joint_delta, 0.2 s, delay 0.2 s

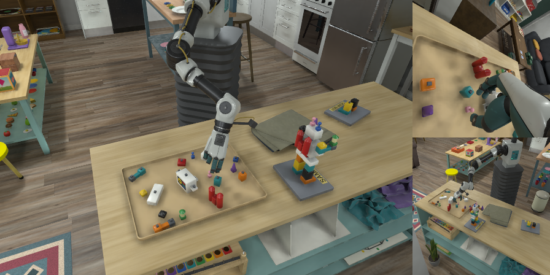R joints -15 63 71 36 -68 73, 229 -725 86, -23 12 -97, 12 -98 -15, 40, tips 15 19 125, 24 74 126, 7 74 125, -10 40 66, -22 39 60. Torso joints 453. Base. Camera 439 -1488 833, -24 75 -62, 95 30 -1

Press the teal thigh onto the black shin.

R489486490423548694499t500500500i500500500m500500500l500500499 B500500500
